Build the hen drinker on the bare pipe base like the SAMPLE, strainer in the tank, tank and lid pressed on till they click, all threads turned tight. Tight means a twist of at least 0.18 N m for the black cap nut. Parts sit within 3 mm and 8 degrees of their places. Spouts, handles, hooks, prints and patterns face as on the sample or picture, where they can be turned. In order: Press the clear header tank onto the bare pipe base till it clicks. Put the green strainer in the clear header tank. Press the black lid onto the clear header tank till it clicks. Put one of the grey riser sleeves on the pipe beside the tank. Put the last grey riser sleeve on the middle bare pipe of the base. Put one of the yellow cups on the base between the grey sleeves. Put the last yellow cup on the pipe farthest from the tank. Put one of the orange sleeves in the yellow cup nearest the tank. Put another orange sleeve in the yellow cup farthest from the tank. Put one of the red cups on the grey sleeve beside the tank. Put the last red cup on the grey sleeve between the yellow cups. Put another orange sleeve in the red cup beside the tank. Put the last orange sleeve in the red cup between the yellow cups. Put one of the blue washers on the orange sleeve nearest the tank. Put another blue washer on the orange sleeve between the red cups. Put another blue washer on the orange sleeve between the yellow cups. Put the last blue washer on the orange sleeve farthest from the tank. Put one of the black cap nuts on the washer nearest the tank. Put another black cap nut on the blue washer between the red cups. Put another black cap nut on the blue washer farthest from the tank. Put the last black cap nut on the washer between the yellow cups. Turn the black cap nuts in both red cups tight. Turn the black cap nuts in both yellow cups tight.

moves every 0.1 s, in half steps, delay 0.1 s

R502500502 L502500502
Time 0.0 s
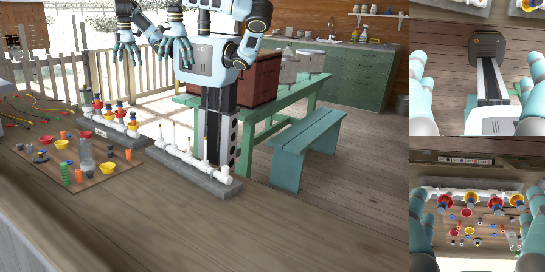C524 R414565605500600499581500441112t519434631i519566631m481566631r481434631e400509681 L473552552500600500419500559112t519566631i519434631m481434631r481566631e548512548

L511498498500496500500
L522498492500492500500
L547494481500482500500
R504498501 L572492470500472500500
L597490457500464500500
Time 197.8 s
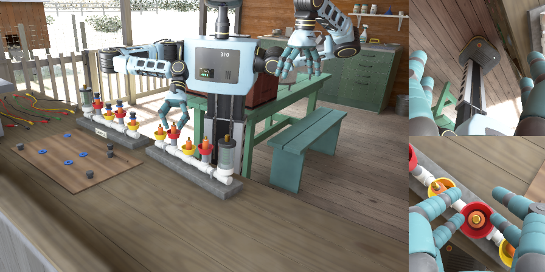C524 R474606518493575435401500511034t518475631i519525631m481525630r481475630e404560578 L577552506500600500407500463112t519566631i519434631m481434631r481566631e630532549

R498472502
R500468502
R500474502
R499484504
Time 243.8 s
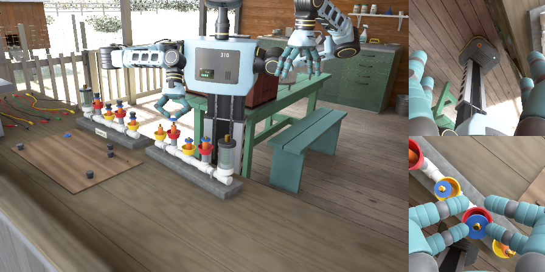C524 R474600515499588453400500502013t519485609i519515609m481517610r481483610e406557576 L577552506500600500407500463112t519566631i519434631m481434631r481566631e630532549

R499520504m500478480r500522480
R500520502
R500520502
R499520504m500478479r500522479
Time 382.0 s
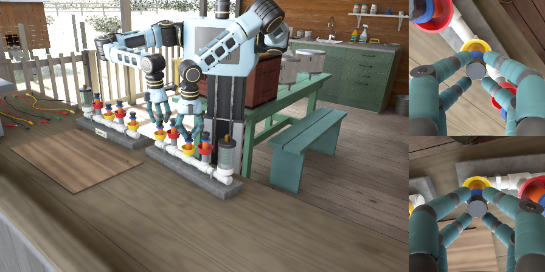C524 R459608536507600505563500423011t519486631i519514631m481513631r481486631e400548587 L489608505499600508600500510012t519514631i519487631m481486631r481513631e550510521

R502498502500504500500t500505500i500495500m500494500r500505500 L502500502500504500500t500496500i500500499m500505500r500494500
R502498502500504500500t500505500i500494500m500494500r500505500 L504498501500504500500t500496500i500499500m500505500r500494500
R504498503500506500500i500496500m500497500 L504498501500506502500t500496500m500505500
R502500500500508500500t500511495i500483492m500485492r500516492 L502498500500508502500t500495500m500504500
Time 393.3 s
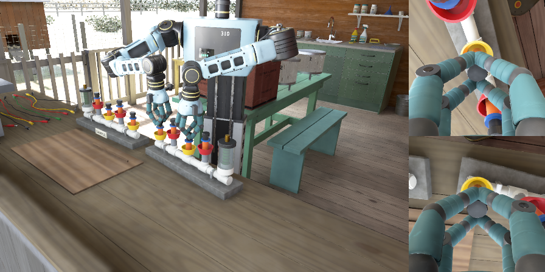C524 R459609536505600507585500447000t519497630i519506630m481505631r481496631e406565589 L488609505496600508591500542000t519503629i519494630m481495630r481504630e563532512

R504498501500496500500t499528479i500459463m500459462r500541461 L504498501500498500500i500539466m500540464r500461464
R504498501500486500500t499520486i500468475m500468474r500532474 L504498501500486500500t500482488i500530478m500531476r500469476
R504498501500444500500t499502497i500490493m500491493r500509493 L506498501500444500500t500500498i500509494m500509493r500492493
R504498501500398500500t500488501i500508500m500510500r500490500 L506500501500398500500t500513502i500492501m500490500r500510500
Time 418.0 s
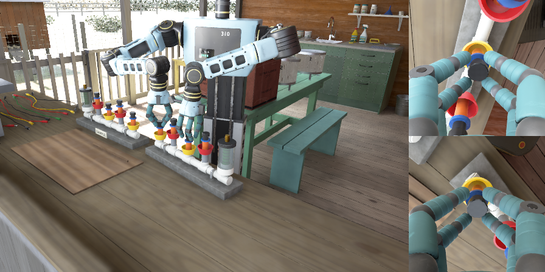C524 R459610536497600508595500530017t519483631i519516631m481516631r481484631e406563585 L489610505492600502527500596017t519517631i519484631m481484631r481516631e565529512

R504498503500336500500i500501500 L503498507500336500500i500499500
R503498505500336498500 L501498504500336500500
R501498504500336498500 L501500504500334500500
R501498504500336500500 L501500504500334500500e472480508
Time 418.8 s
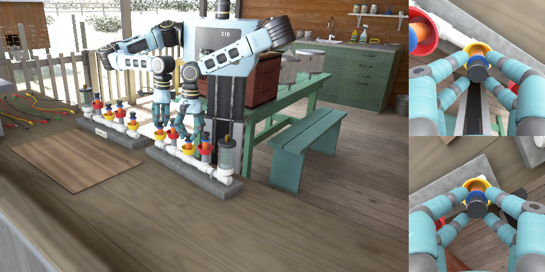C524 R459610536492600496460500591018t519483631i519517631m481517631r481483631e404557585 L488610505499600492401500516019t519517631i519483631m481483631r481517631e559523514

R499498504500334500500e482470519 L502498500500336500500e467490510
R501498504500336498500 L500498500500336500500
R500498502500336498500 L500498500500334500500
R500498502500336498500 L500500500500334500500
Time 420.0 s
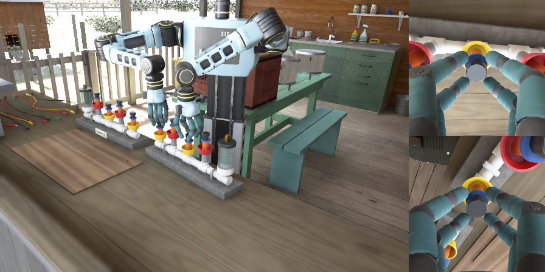C524 R459610536509600501508500400018t519483631i519517631m481517631r481483631e399548589 L488610505504600507588500452019t519517631i519483631m481483631r481517631e552517517

R504498499500384500500 L504498501502384500500
hold
L504498501500472500500
R502500502500490500500
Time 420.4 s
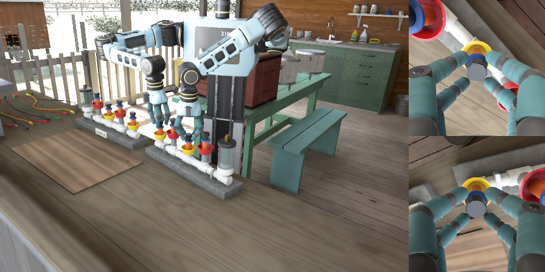C524 R459609536507600505554500416018t519483631i519517631m481517631r481483631e400548587 L488610505500600509600500499019t519517631i519483631m481483631r481517631e552515518

hold
hold
hold
R502498502500502500500t500504500i500495500m500495500r500506500 Lt500495500i500504500m500505500r500495500
R502498502500504500500 L502500502500502500500
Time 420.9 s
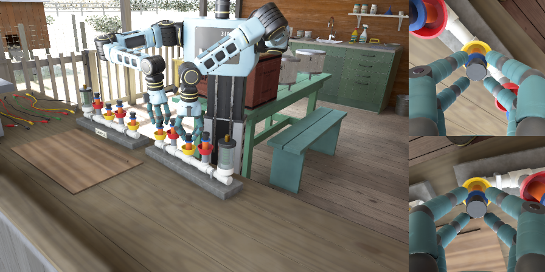C524 R459610536507600505556500417018t519483631i519517631m481517631r481483631e400548587 L488610505500600508600500501018t519517631i519483631m481483631r481517631e552515518

Rt500504500m500495500r500506500 L502500502500504500500t500495500i500504500r500495500
R502498502500504500500t500504500i500495500m500495500r500506500 L502500502500506500500t500495500i500505500m500505500r500495500
R502498500500504500500t500504500i500495500m500495500r500506500 Lt500495500m500505500r500495500
R502498500500506500500t500504500i500495500m500495500r500506500 L502498500500504500500t500495500i500504500m500505500r500495500
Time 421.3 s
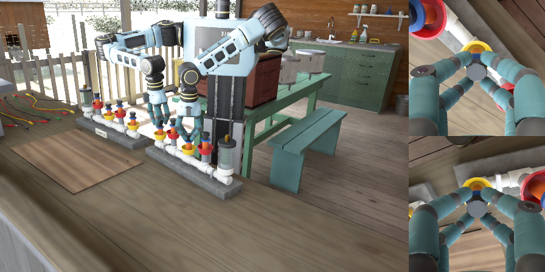C524 R459609536508600505555500416007t519488631i519511631m481511631r481490631e400548587 L488610505500600509600500499007t519511631i519488631m481489631r481511631e552515518

Rt500504500i500495500m500495500r500505500 L502498500500504500500t500495500i500505500m500505500r500495500
R502500502500506502500t500504500i500495500m500495500 L502498500500504500500t500495500m500505500r500495500
R502500502500506502500t500504500 L502498500500506500500i500505500
R502500502500516500500t499505498i500491496m500491496r500510495 L502500500500516500500t499493497i500509496m500509496r500491496
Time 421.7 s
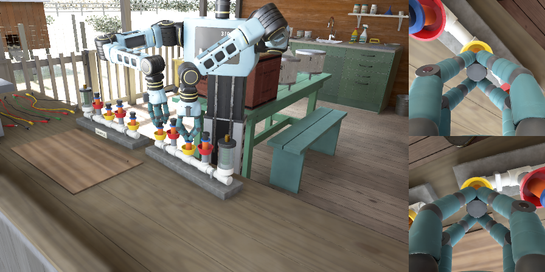C524 R459609536507600505552500415000t519492631i519507632m481507632r481493632e400548587 L488610505500600509600500497000t519506632i519491632m481493632r481507632e552515518

R502500502500556500500t499515491i500475485m500474484r500526484 L502500500500556500500t499481489i500528484m500527483r500472483
R502500502500602500500t500523485i500464474m500464473r500536473 L502500502500602502500t499473481i500539470m500538469r500461469
R502498502500638502500t500522486i500466475m500465474 L500498502500638502500t500469476i500543461m500543460r500457459
R502498502500654502500t500524485i500464471m500462470r500537470e492502517 L500498500500656502500t500471478m500542461r500457460
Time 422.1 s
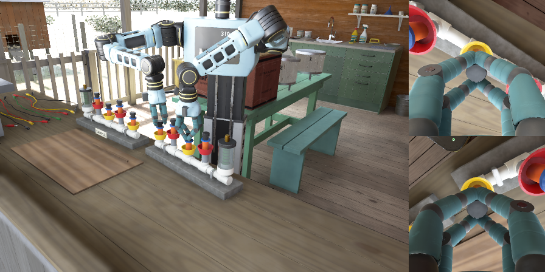C524 R459610536508600502521500402000t519495629i519505631m481505631r481496631e400548588 L488610505503600508594500465000t519503630i519494631m481495631r481505631e552517518

R502498502498662502500t500526482i500461466m500459465r500540465 L500498502498662500500
R502498502498664500500t500528479i500458461m500457459r500542460 L502498502498664500500
R502498502498664500500 L502500502498664500500
R504500503500664500500i500459461 L502500502500664500500
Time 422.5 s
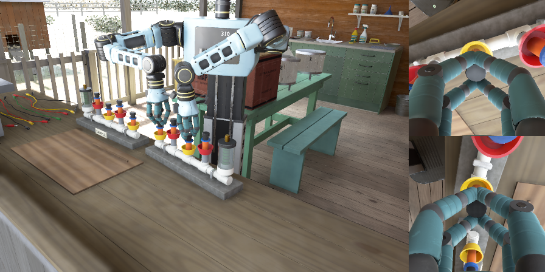C524 R459609536507600494439500421000t519496629i519504631m481505631r481496631e399549590 L488610505508600503533500405000t519502629i519493631m481496630r481505631e552520517

R504500503500666500500t499528480m500457460 L504500503500664500500e507504497
R505500503500666502500 L503500505500664500500
R505500503500666502500 L505500503498664500500
R506498501500666502500e515516477 L505500503500666500500
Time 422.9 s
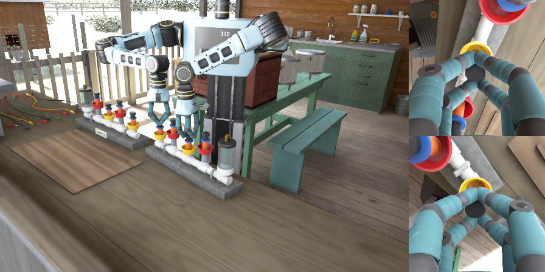C524 R459610536500600491400500498000t519496629i519504631m481505631r481496631e400551590 L488610505507600496447500415000t519502629i519493631m481496630r481505631e553521516

R506500501500666502500 L506498501500666500500
R506498499500664502500 L506500501500666500500
R507498497500664502500 L506500501500664500500
R505500497500664502500 L506500499500664502500
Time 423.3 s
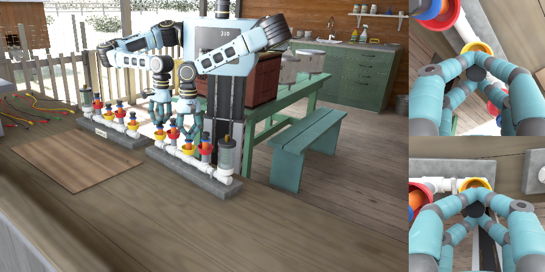C524 R459610536494600495436500577000t518496629i519504631m481505631r481497631e402554587 L488610506501600492401500489000t519502629i519493631m481496630r481505631e556522515

R503500496500666502500 L504500499500664502500
R502500498500666502500 L504500499500664502500e530514492
R500500498500666502500 L502500498500664502500
R500500500500664502500 L502500498500666502500
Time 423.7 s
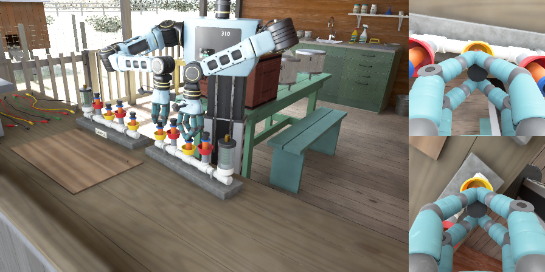C524 R459610536492600503532500595000t518496629i519504631m481505631r481497631e405559584 L489610505493600495438500578000t519502629i519493631m481496630r481505631e563525513

R500500502500664502500t500525483i500461466m500459465r500539465 L502498500500666502500
R502500502500664502500i500462468m500460466r500538467 L502498500498666502500
R502500502500666502500i500461466m500459465r500539465e502516509 L502498500498664500500
R500500502500658502500i500462468m500460466r500538467 L502500500500656500500
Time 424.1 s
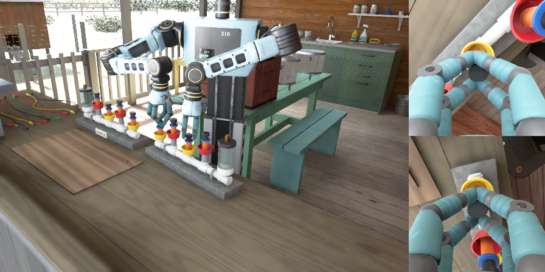C524 R459610536496600507589500545000t519496629i519504631m481506631r481496631e406562585 L489610505491600501511500599000t519502629i519493631m481496630r481505631e565528512

R500498502500616502500i500461466m500459465r500539465 L502500500500616500500t499472479
Ri500462468m500460466r500538467
R504498503500528500500t500520488i500467476m500465475r500533475 Lt499474481i500541465m500540465r500459464
Rt500522487i500466474m500464472r500534473 Lt499476484i500538470m500537470r500462469
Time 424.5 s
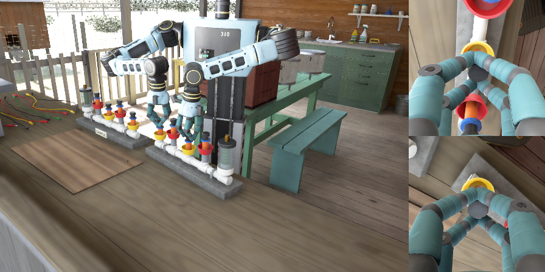C524 R459610536501600508599500486000t519496629i519505631m481506631r481496631e406564587 L488610505494600506566500575000t519502629i519493631m481496630r481505631e564531512

Rt500524484i500462469m500460467r500538468 Lt499478486i500535474m500534474r500465473
Rt500527481i500460463m500458462r500540463 Lt499475484i500538469m500537469r500461468
R502498500500506500500t500528480i500458461m500456459r500542460 L504500503500506500500t499472479i500543461m500541461r500457460
R502498502500536500500 L504500503500536500500e496500501
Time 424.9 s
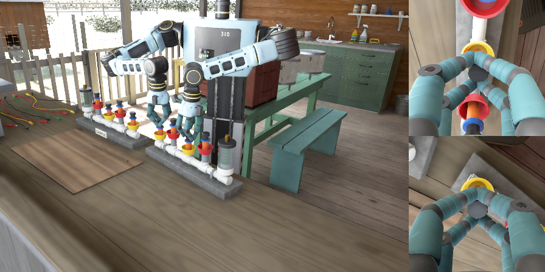C524 R459610536501600508599500484000t519496629i519504631m481506631r481497631e406564587 L488610505494600506567500574000t519502629i519493631m481496630r481505631e564531512

R502498502500564500500 L504500501500564500500
R502500502500560500500 L504498501500562500500t500474481i500541465m500540465r500459464
R502500502500540500500t499524485i500463470m500461468r500537469 Lt500473481i500541464m500540464r500459463
Rt499520488i500468476m500465474r500533475 Lt499472479i500543461m500541461r500457460
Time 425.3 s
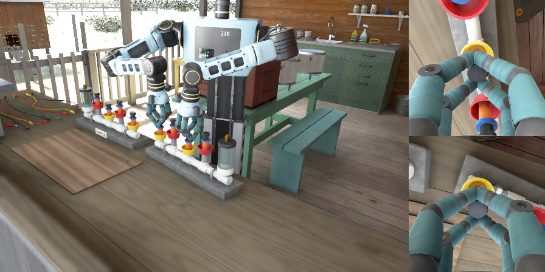C524 R459610536504600507591499459000t519496629i519504631m481506631r481497631e406564588 L488610505496600507584500554000t519502629i519493631m481496630r481505631e563532512

Rt500522487i500466474m500464472r500534473 Lt499476483i500538469m500537469r500462468
Rt500524484i500462469m500460467r500538468 Lt499478486i500535474m500534474r500465473
Rt500527481i500460464m500458462r500540463 Lt500476484i500539469m500537469r500461468
Rt500528480i500459462m500457460r500541461 Lt500475482i500540467m500538467r500460466
R504498501500498500500t500518488i500469475m500467474r500530475 Lt500485489i500529479m500528479r500471478
R504498501500494502500t500497498i500496494m500494493r500503494 L504500501500494500500t499505499i500504495m500502496r500497495
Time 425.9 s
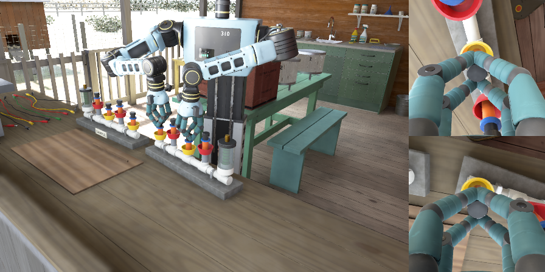C524 R459610536504600507589499454000t519496629i519504631m481506631r481497631e406565589 L488610505496600508587500550000t519502629i519493631m481496630r481505631e563532512

R504498501500476502500t499482502i500517500m500516499r500481500 L504500501498474500500t499521502i500485500m500482501r500517500
R504498501498452502500t499481502i500520501m500519500r500480501 L504498501496450499500t499521503i500482501m500480501r500519501
R504498501496420501500i500520502r500482502 L504498503496416497500t500518502i500482502
R504498503494392501500t500493501i500512501 L503498505496386497500t500507500r500510500e493478503
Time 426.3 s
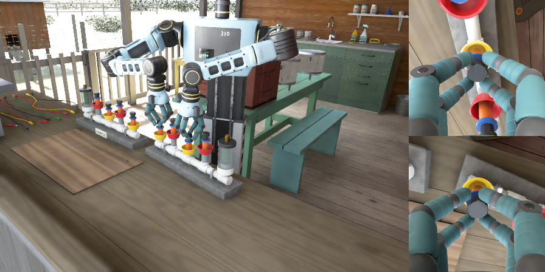C524 R459610536503600507593500464016t518482630i519514630m481515630r481485630e406564588 L488610505496600506581500559017t519518631i519485630m481485631r481515631e563532512

R504498501494374499500i500505500 L505498505497366495500i500496500r500504500
R505498497492366498500i500501500 L509498506497358493500
R511498494493362496500 L515498507500354492500
R518498492493364496500 L518498510500358492500
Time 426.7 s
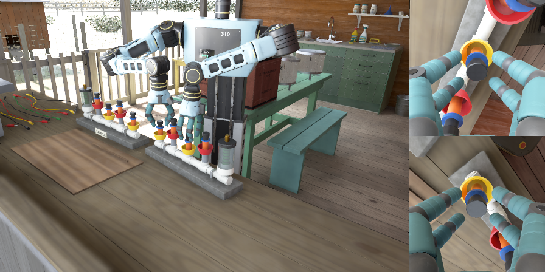C524 R459610535499600503594500534034t518475631i519525631m481525631r481476631e405562586 L489610506496600501518500598034t519525631i519475631m481475631r481524631e563527513

R522496490495386497500 L519498514501380494500
R522496492496414497500 L519496514501410496500
R515496495498450498500 L514498513500446498500
R511498498498474498500 L509498508500472498500
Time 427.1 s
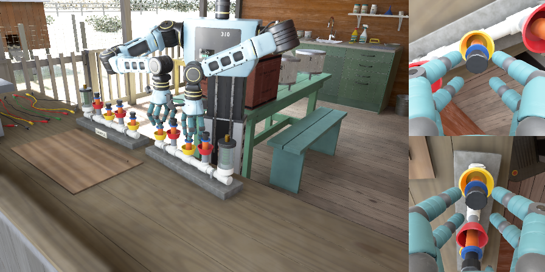C524 R462609534499600500561500579034t518475631i519525631m481525631r481475631e406561585 L492610507499600500461500592034t519525631i519475631m481475631r481524631e563525513

hold
hold
R502500502500500500500
hold
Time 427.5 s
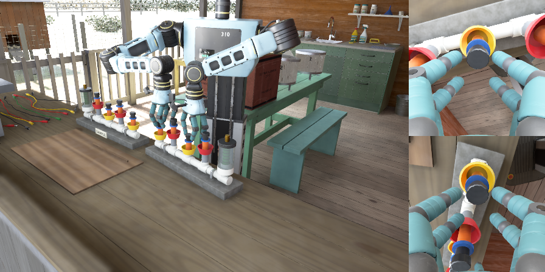C524 R463609534500600500552500586034t518475631i519525631m481525631r481475631e406561584 L492610508500600500450500586034t519525631i519475631m481475631r481524631e563525513

Rt500505500i500496500m500496500r500505500 Lt500496500i500505500m500505500r500495500
hold
Rt500505500i500496500m500496500 Lt500496500i500505500m500505500r500495500
Rt500505500i500496500m500496500r500505500 Lt500496500i500505500m500505500r500495500
Rt500505500i500496500m500496500r500505500 Lt500496500i500505500m500505500r500495500
